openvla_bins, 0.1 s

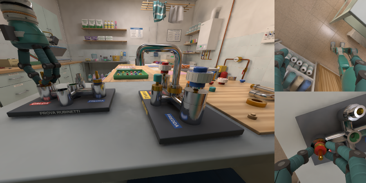R -291 -39 300, 3 94 34, 99 2 -13, 22, tips 0 -22 146, 12 19 147, -12 16 147. L -421 -43 -198, 0 94 34, 79 -21 58, 126, tips 0 75 145, 12 -74 147, -12 -74 147. Base. Head -38 20. Camera 1008, 0 -94 -34

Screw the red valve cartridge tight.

128 128 128 128 129 128 6 128 136 124 128 121 126 128 121 125 128 128 128 128 128 128 255 128 128 128 128 128 128 128 128 128 128 128 128 128 128
